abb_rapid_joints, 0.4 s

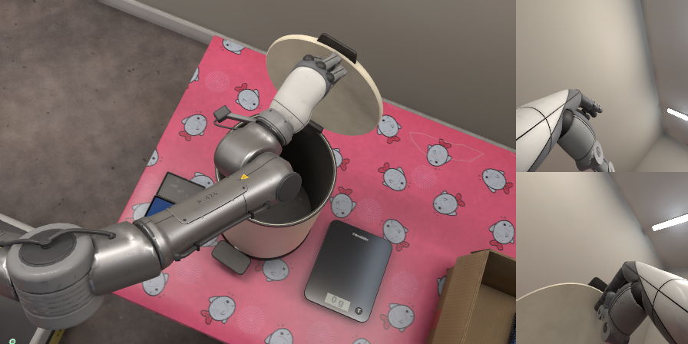R joints -19 111 -11 68 -88 -25 -151, 602 -805 574, 79 -28 -55, 51 -18 84, 0, tips 22 47 87, 19 51 134, 6 48 80, -11 43 71. L joints 49 26 -14 125 37 -43 104, 613 23 768, 4 -98 17, -95 -9 -30, 104, tips 9 10 133, 25 -112 135, 7 -113 135, -11 -113 131. Torso joints 841. Camera 68 -841 1451, 33 8 -94, 38 -92 6
T_ROB_R: MoveAbsJ [-18.7,111.0,-11.3,67.6,-88.4,-24.8,-150.9], vmax, fine, tool0;
T_ROB_R: g_MoveTo 0.0;
T_ROB_R: Set_thumb [22.4,47.4,86.7];
T_ROB_R: Set_index [18.7,51.0,134.3];
T_ROB_R: Set_middle [6.2,47.5,80.4];
T_ROB_R: Set_ring [-10.6,43.3,71.2];
T_ROB_L: MoveAbsJ [48.7,25.5,-14.0,125.1,36.5,-42.5,104.2], vmax, fine, tool0;
T_ROB_L: g_MoveTo 103.7;
T_ROB_L: Set_thumb [8.8,9.9,133.1];
T_ROB_L: Set_index [24.9,-112.5,134.8];
T_ROB_L: Set_middle [6.5,-112.5,135.3];
T_ROB_L: Set_ring [-11.4,-113.2,131.3];
Set_torso [841.1];

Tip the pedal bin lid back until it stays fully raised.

T_ROB_R: MoveAbsJ [-1.1,118.8,-40.4,74.6,-78.6,-33.6,-151.4], vmax, fine, tool0;
T_ROB_R: Set_thumb [22.2,47.5,86.7];
T_ROB_R: Set_index [17.7,58.0,136.3];
T_ROB_R: Set_middle [6.2,47.5,80.3];
T_ROB_R: Set_ring [-10.6,43.3,71.1];
T_ROB_L: MoveAbsJ [48.7,25.6,-13.9,125.2,36.5,-42.6,104.2], vmax, fine, tool0;
